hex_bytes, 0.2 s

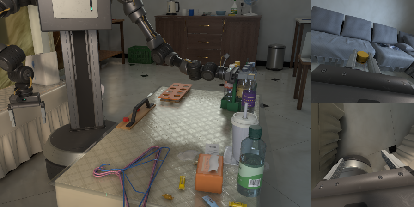R -542 484 1134, 0 100 0, -97 0 -24, 110. L 459 351 1345, 90 2 -43, -43 1 -90, 31. Base. Camera 584, 0 34 94, 100 1 0

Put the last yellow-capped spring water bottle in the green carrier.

8008008008008008000008C37C16E6867712897C04800800800
